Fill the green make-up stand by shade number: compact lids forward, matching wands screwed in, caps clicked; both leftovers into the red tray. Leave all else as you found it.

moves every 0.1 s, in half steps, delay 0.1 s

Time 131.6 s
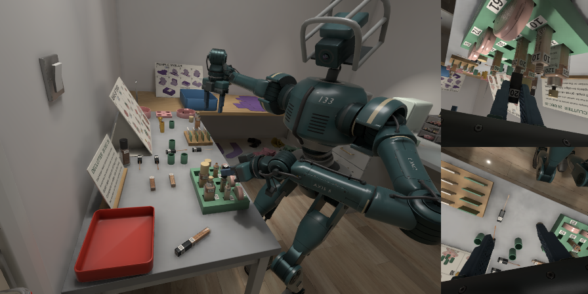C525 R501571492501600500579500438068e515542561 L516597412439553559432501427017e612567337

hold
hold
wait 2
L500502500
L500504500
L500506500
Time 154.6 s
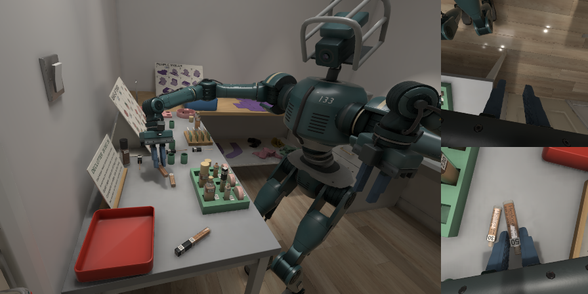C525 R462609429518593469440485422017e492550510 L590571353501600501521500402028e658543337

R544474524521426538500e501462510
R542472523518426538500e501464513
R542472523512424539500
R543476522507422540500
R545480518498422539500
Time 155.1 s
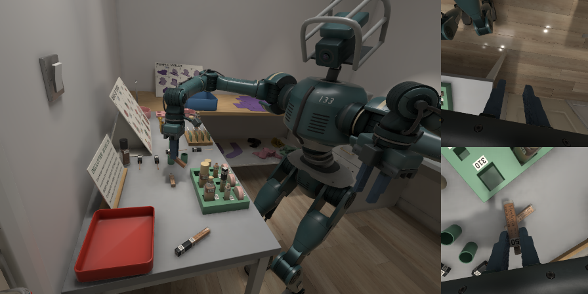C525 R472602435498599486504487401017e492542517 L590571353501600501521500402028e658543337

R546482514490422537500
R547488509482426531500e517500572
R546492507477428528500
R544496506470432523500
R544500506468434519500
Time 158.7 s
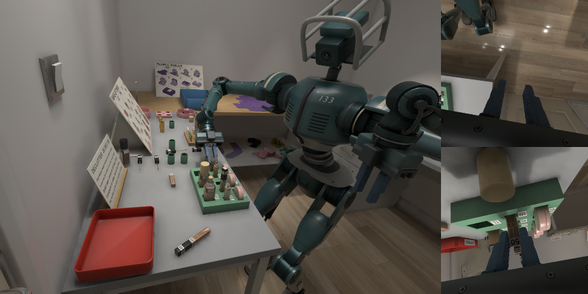C525 R506611442524559423596500529017e509556555 L590570353500600500521500402028e658542337

R499500502500500500507
R500498500
R500486500
R500468500
R494448498507510497500
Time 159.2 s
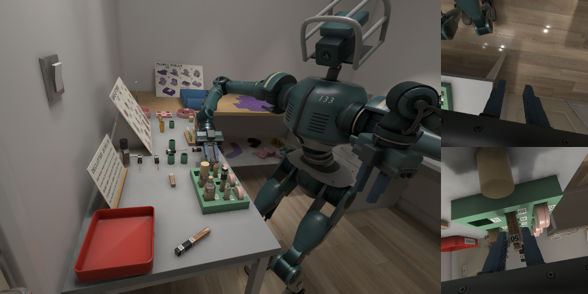C525 R506607443523559423596500529024e510555556 L590570353500600501521500402028e658542337

R485434497516524491500
R476442496523538487500
R470462494530550484500
R467472495534558482500
R464472496535562480500
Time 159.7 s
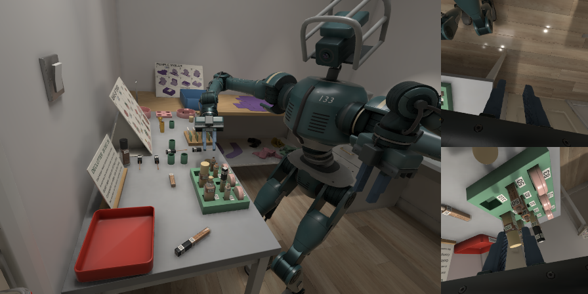C525 R498593441502576436598485484024e507549553 L590570353500600500521500402028e658542337

R465472498535562480500
R467472499536564478500e463466437
R467472499536564478500e464458428
R468472501538564479500 Le503496502
R470476502534564477500
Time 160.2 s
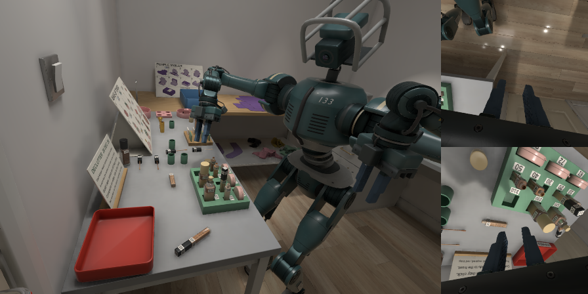C525 R490587441489593465572483432024e498539536 L590571353501600501521500402028e658543337

R471482500531566472500
R472492496525570466500
R471504493517574461500
R472518491506574458500
R473528487497572457500
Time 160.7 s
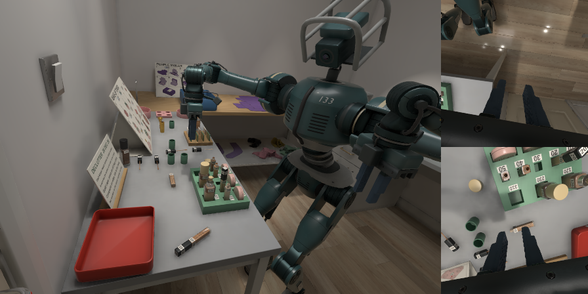C525 R481587439511598486501486401024e493537521 L590570353500600500521500402028e658542337

R474534485489568459500
R473542482485566461500
R473544482481566463500e503532521
R473544482478566464500
R471544483478564464500
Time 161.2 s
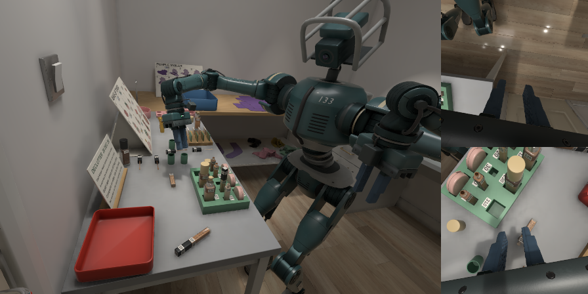C525 R475597435528588462443483420024e493546524 L590571353500600501521500402028e658542337

R469544482478564461500
R469546482479564462500
R468548483478564464500
R474548488483550472500
R484546494489528483500
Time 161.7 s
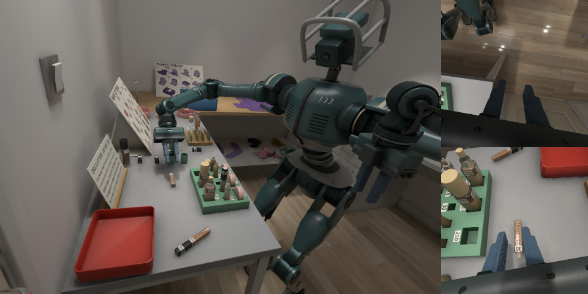C525 R467610431524569432406499466024e496558529 L590570354500600500521500402028e658542337

R495534497494512494500
R499516497498504499500
hold
hold
hold
R509506501
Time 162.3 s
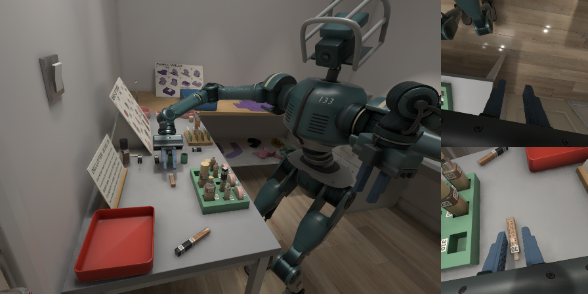C525 R466614430522567429404501471024e496561530 L590570353500600500521500402028e658542337

R513516502
R511526502e500502500
R504532501
R500532500
R500532500
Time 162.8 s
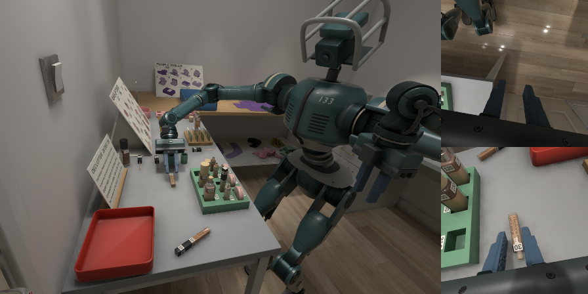C525 R468620431522567429404501471024e496562529 L590570353500600500521500402028e658542337

R500522500
R500512500
hold
R500500500
R500500500502500501489
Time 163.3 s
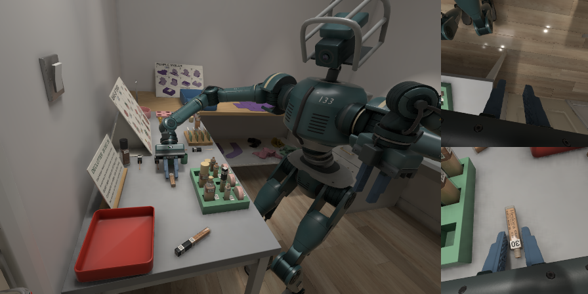C525 R468624431522567429404501471024e497564529 L590570353500600500521500402028e658542337

hold
R500500500500500500500
hold
hold
R500500500500500500495
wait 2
R500480500
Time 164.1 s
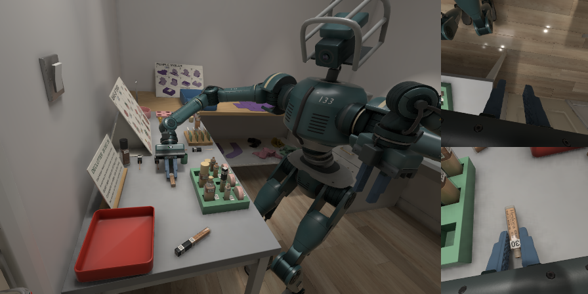C525 R468624431522567429404501471017e497564529 L590570353500600500521500402028e658542337

R503458499502496501500
R510432499505482511500
R522416500509464518500
R529412500514448526500
R536416500518436531500e486444467
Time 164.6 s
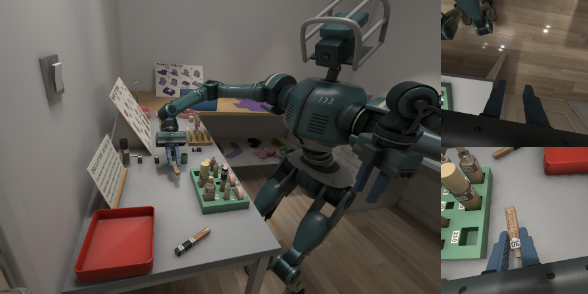C525 R472606431529575440415492449017e495555528 L590570354500600500521500402028e658542337

R538420501520432535500e486442457
R537420503520430535500e489440452
R535420502520430535500
R533420501520430535500
R534424499517430535500
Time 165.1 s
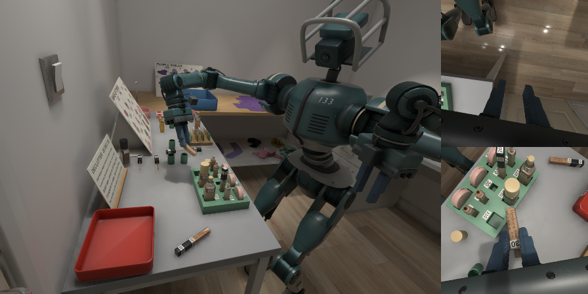C525 R482584431529592475468485407017e492539515 L590570353501600500521500402028e658542337

R533432498513428538500
R532448495505424539500
R534466492498420539500e506468492
R535490490487420537500e504484512
R538510487478420533500e501504527
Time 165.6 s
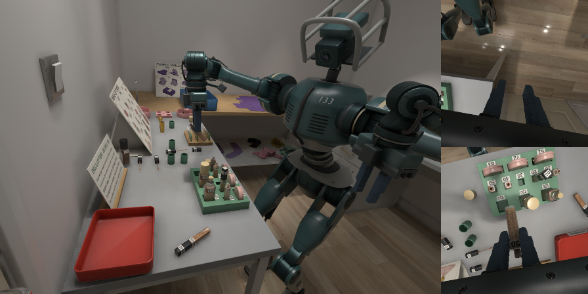C525 R491572429504599488543487410017e493530510 L590570353500600500521500402028e658542337

R537530484471424529500
R537544481467426524500
R538554482465426520500
R540558483462428521500
R540558486462428521500
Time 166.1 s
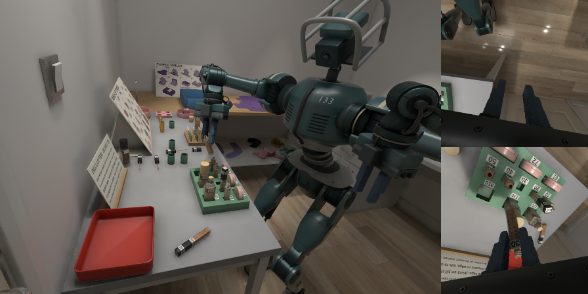C525 R501584425500590457592484465017e493542523 L590570353500600501521500402028e658542337

R540558486463428519500e512550547
R542560484463428519500
R540562486465434517500
R529556493475456512500
R513544499488480507500
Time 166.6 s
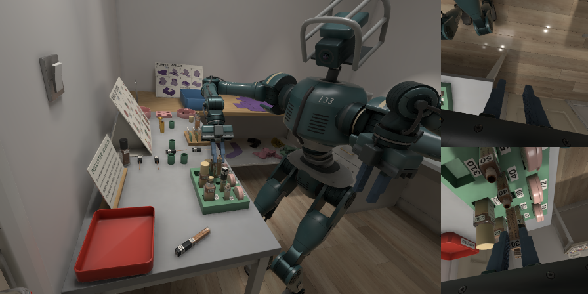C525 R512601422519574436596499527017e496555532 L590570354500600501521500402028e658542337

R504526501
R500510500500498500500
hold
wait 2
R500502500
R500506500
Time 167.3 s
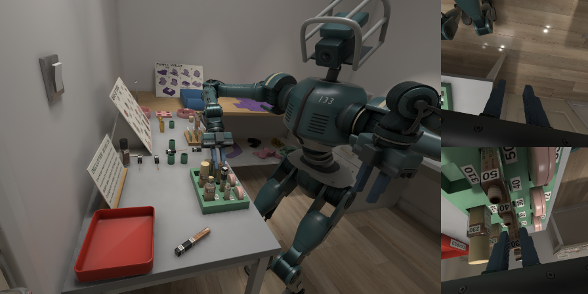C525 R512604422520574436596499529017e496557532 L590570353500600500521500402028e658542337

R500510500
R500512500
R500512500
R500510500
R500510500
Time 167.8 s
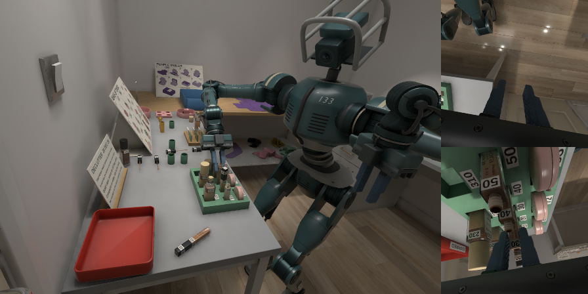C525 R512606422520574436596499529017e497558532 L590570353500600500521500402028e658542337

R500510500
R500510500
R500510500
R500512500
R500512500
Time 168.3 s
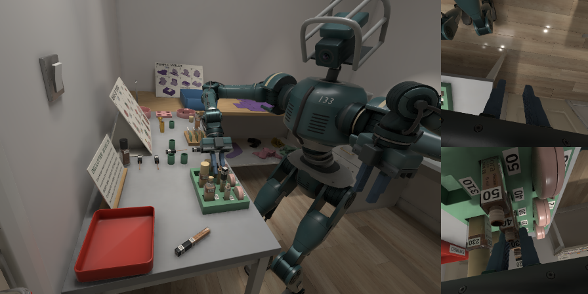C525 R512609422520574436596499529017e497559532 L590570353500600500521500402028e658542337

R500510500
R500508500
R500506500
hold
hold
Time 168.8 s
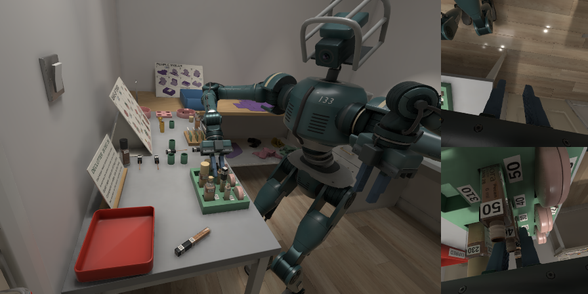C525 R512611422520574436596499529017e497560531 L590570353500600500521500402028e658542337

hold
R500500500500500500510
R500500500500500500507
hold
hold
R500490500
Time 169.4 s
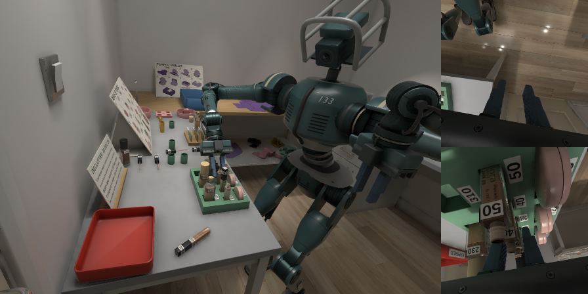C525 R512611422520574436596499529024e497560531 L590570353500600500521500402028e658542337

R500474500
R497450505503502499500e497468505
R493426514509508497500e497460508
R484434538522520488500e502460516
R473470569538534479500e507464526
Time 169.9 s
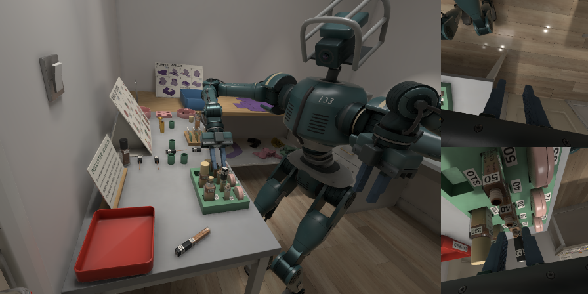C525 R510598426518578441598493521024e497553533 L590570353500600501521500402028e658542337

R466500590547544473500e511470531
R463514598552548472500
R463516598552548472500
R466516598552548472500
R468516599552550472500
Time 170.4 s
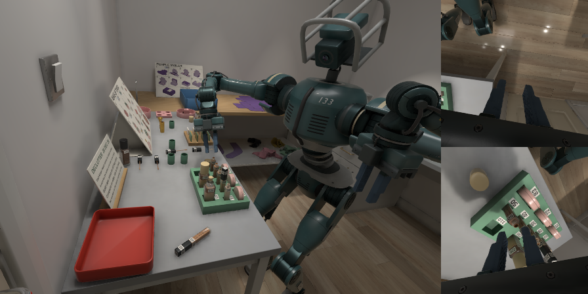C525 R501600451521594473591471471024e499548541 L590570353500600501521500402028e658543337

R468516599554550473500
R467514596552548472500
R469512597553548471500e503492502
R471510598553548471500
R470510595554548473500
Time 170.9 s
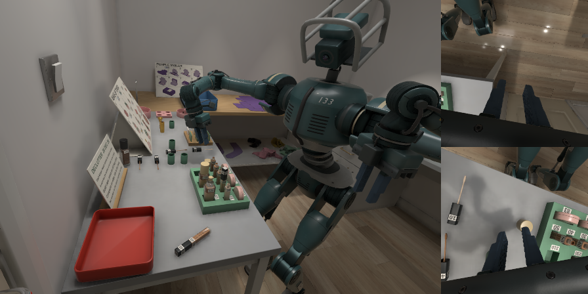C525 R492603477541591505559478422024e501546543 L590570353500600500521500402028e658542337

R473522590551546474500
R477540578544540477500
R484550557533530483500
R491548528517514492500
R497534508
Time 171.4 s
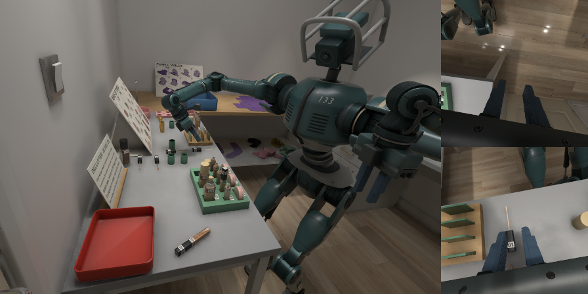C525 R487612494560578518529500404024e500550541 L590570354500600500521500402028e658542337

R500518500
hold
R500500500
hold
R498504503
R495512511500502500500
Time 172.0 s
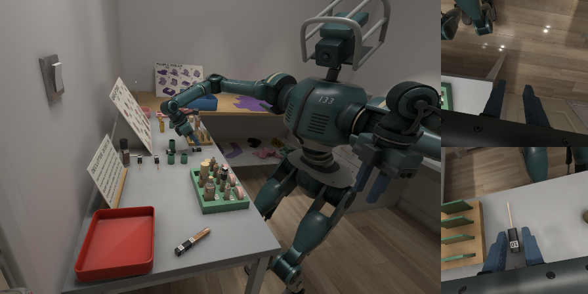C525 R487614494559578519529501404024e500551541 L590570353500600500521500402028e658542337

R495520511
R497528505
R500532500
R500534500e497504493
R500526500
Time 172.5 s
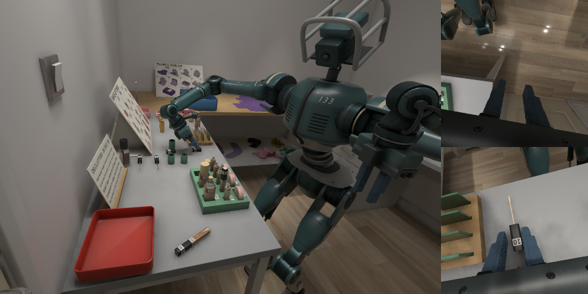C525 R486621496560578518529501404024e499553540 L590570353500600501521500402028e658542337

R500516500
hold
hold
R500500500500500500489
hold
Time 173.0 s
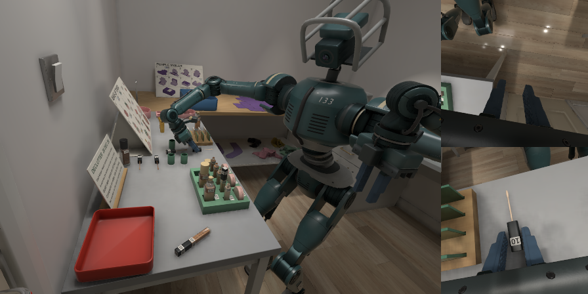C525 R486624496560578518529501404021e499553539 L590570353500600500521500402028e658542337

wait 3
R500500500500500500495
hold
hold
R500480500
R500458500
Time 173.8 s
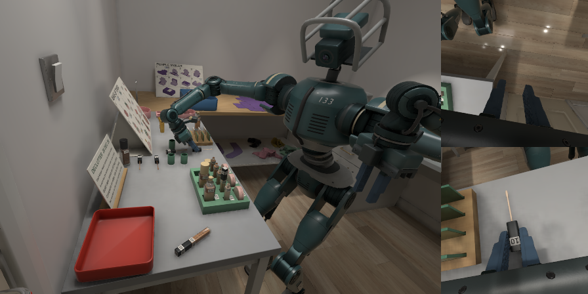C525 R486621496560578518529501404017e499553540 L590570353501600500521500402028e658543337

R499428497499500502500
R504408491498498503500
R509404472495498511500
R517414453491496521500
R524434432486494529500e502468501
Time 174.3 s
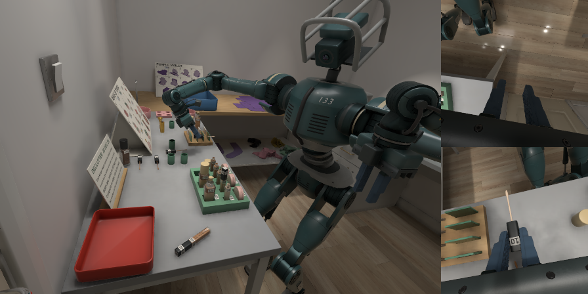C525 R489599488549586515531499405017e501546544 L590570353501600500521500402028e658542337

R528452415481494536500
R532462406480492537500
R531466403479492539500
R529468402478492540500
R531468403478492540500
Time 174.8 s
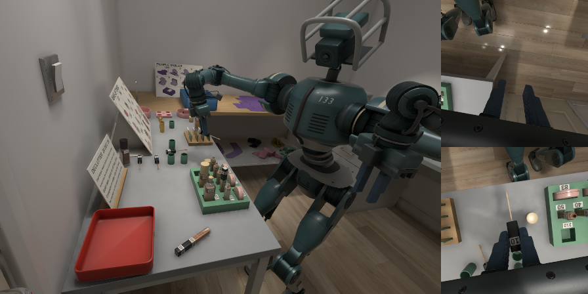C525 R497589463514599500539494408017e499540539 L590570354501600500521500402028e658542337

R532466401478492540500e483468450
R532464401478492540500
R532462401479492542500
R531462403479492542500
R531462403478490540500
